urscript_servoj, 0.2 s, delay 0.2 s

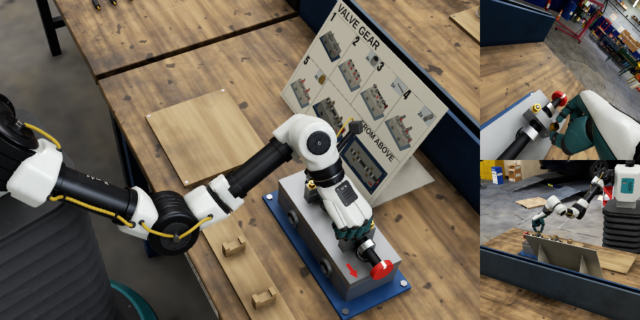R joints 38 26 75 -15 -103 67, 503 -529 143, 0 0 -100, 6 -100 0, 8, tips 15 30 124, 15 63 126, 7 44 67, -10 41 59, -21 40 54. Torso joints 401. Base. Camera -105 -947 1197, 40 50 -76, 78 -62 0
servoj([0.6718, 0.4575, 1.3149, -0.2692, -1.8043, 1.1666])
rq_move(233)
set_thumb([0.015, 0.030, 0.124])
set_index([0.015, 0.063, 0.126])
set_middle([0.007, 0.044, 0.067])
set_ring([-0.010, 0.041, 0.059])
set_little([-0.021, 0.040, 0.054])
set_torso([0.401])
set_base([0.000, 0.000, 0.0000])

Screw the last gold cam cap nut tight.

servoj([0.6876, 0.4835, 1.2705, -0.2409, -1.7633, 1.1480])
rq_move(234)
set_middle([0.007, 0.044, 0.071])
set_ring([-0.010, 0.041, 0.064])
set_little([-0.022, 0.040, 0.058])
set_base([0.000, 0.000, 0.0002])
